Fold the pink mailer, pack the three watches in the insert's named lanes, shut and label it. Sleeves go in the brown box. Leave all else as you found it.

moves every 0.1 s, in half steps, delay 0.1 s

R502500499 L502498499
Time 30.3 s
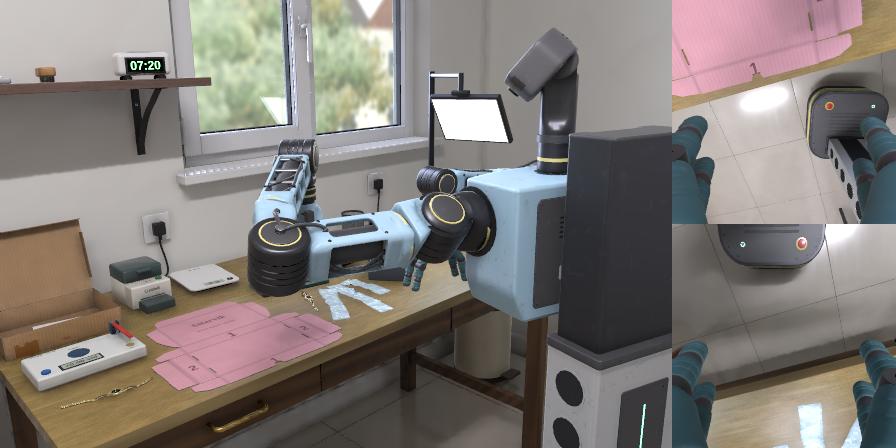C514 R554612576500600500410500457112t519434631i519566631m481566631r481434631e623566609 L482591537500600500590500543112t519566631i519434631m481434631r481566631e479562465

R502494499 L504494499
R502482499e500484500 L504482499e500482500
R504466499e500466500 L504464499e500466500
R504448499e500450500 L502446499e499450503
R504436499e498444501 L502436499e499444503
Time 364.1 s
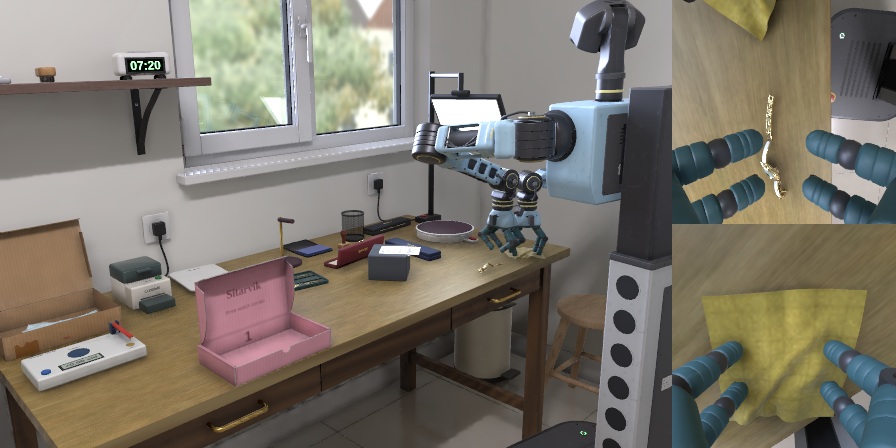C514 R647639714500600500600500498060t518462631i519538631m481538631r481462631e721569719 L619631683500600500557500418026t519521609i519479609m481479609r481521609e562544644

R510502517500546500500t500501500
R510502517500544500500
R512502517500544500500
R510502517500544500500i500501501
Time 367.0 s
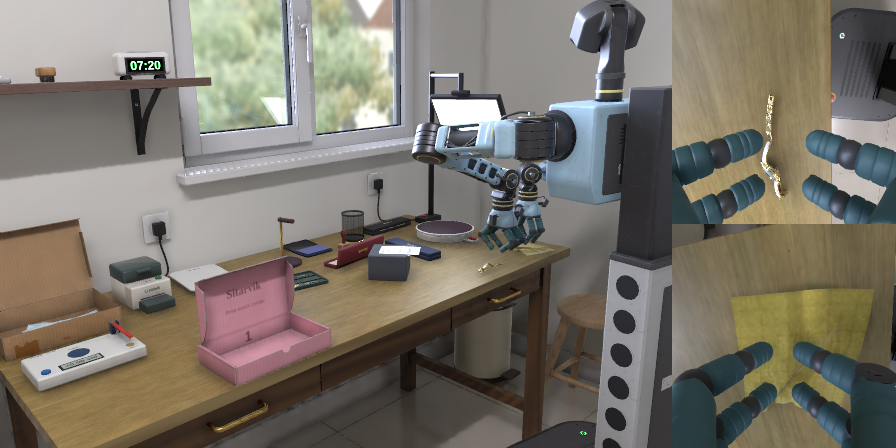C514 R651635729500600500552500415013t518485629i519514629m481514629r481487629e726570718 L619631683500600500557500418026t519521609i519479609m481479609r481521609e562544644

R488512517t500496502r500493503
R493518511500502500500
R495520506
R500516502500502500500
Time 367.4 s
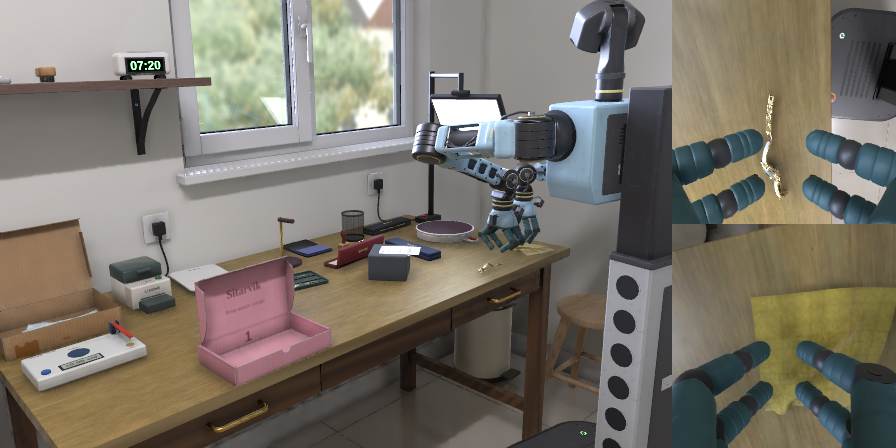C514 R649636733500600500551500414019t518482631i519517631m481517631r481483631e723570718 L619631683500600500557500418026t519521609i519479609m481479609r481521609e562544644

R500510498
hold
R500502498
hold
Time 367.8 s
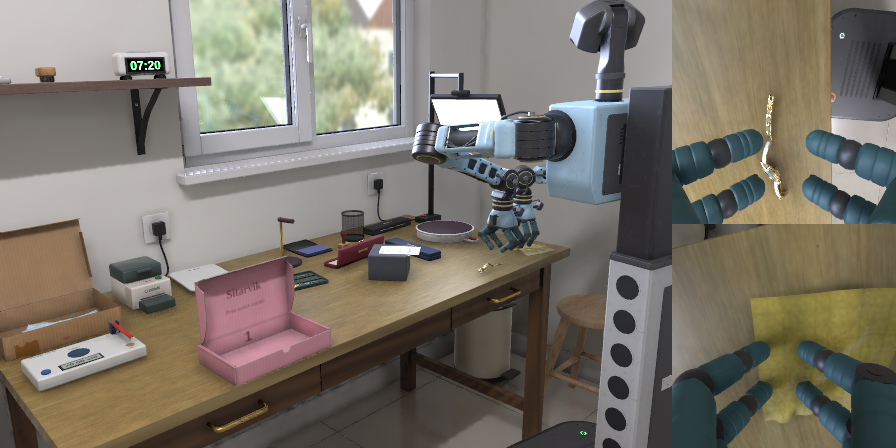C514 R649638733500600499551500414019t518482631i519518631m481517631r481482631e723571718 L619631683500600500557500418026t519521609i519479609m481479609r481521609e562544644

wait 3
R500500498
R500502498
R500504498
R500506498
hold
Rr500499500
hold
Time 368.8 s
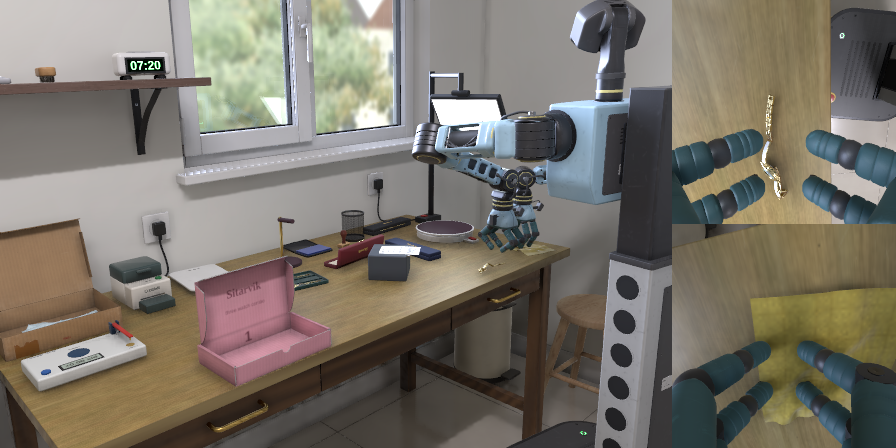C514 R649639733500600500551500414019t519483631i519518631m481517631r481483631e722571717 L619631683500600500557500418026t519521609i519479609m481479609r481521609e562544644

Rt500499501
R500504498r500498501
Rt500501501i500498501m500499501r500500501
Rt500504500i500496500m500496500r500504500
Rt500505500i500495500
Rt500505500i500495500m500495500r500505500
Rt500504500i500495500m500495500r500504500
